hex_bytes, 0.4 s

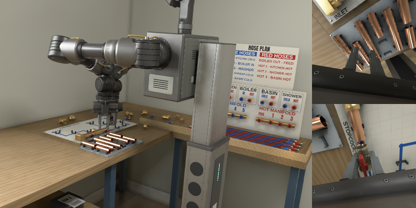R -215 498 1790, 0 100 0, -85 0 52, 27. L -223 450 1532, 1 100 0, 96 -1 27, 26. Base. Camera 542, 1 20 98, 100 -7 0

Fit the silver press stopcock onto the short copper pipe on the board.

80980491F800800800FEF800800800800800800C30800800800
